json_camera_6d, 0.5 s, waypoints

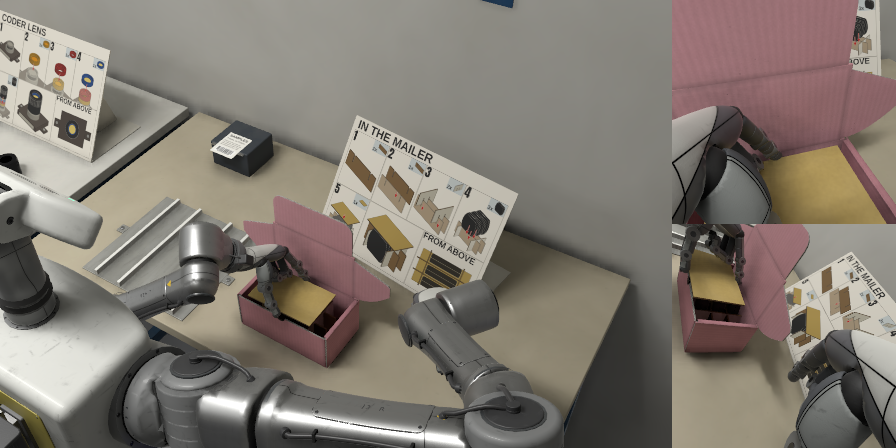R 160 206 1341, 2 73 68, -22 -67 71, 71, tips 9 -8 133, 16 111 135, 7 47 80, -11 44 71. L -89 138 1515, 44 80 40, -49 59 -65, 61, tips 10 1 134, 16 -104 136, 7 -49 68, -11 -47 60. Base. Camera 1257, -1 -73 -68
{"right": {"position": [0.160, 0.206, 1.341], "rotation": [-0.975, 0.162, -0.151, -0.221, -0.665, 0.713], "gripper": 0.071, "thumb": [0.009, -0.008, 0.133], "index": [0.016, 0.111, 0.135], "middle": [0.007, 0.047, 0.080], "ring": [-0.011, 0.044, 0.071]}, "left": {"position": [-0.089, 0.138, 1.515], "rotation": [0.754, -0.091, -0.651, -0.487, 0.589, -0.645], "gripper": 0.061, "thumb": [0.010, 0.001, 0.134], "index": [0.016, -0.104, 0.136], "middle": [0.007, -0.049, 0.068], "ring": [-0.011, -0.047, 0.060]}, "base": [0.000, 0.000, 0.000]}

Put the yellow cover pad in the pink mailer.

{"right": {"position": [0.159, 0.205, 1.340], "rotation": [-0.973, 0.175, -0.154, -0.232, -0.664, 0.711], "gripper": 0.071, "thumb": [0.009, -0.009, 0.134], "index": [0.016, 0.111, 0.135], "middle": [0.007, 0.047, 0.080], "ring": [-0.011, 0.044, 0.071]}, "left": {"position": [-0.089, 0.153, 1.532], "rotation": [0.744, -0.090, -0.662, -0.494, 0.591, -0.637], "gripper": 0.046, "thumb": [0.011, -0.014, 0.135], "index": [0.016, -0.090, 0.138], "middle": [0.007, -0.048, 0.068], "ring": [-0.011, -0.046, 0.060]}, "base": [0.001, 0.000, 0.000]}
